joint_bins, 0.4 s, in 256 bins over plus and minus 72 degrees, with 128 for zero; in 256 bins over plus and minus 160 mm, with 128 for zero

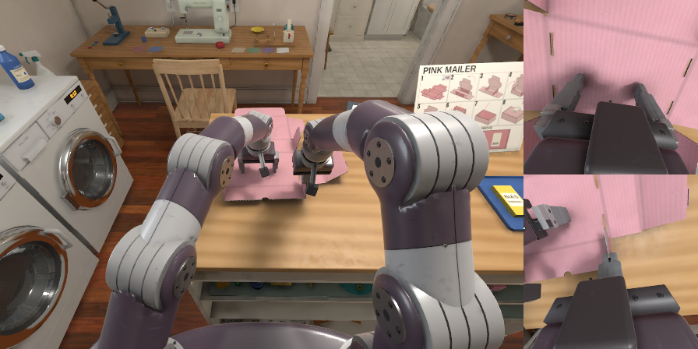R joints -9 16 15 99 -7 32 14, 510 -129 943, 32 -1 -95, 2 -100 2, 2. L joints -20 48 11 60 -7 47 25, 613 9 878, 27 0 -96, 2 -100 0, 94. Torso joints 609. Base. Head 0 47. Camera 18 -1 1484, 68 0 -73, 0 -100 0

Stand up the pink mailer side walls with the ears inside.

130 143 122 110 133 145 122 1 128 128 128 128 128 128 128 255 128 128 128 128 128 128
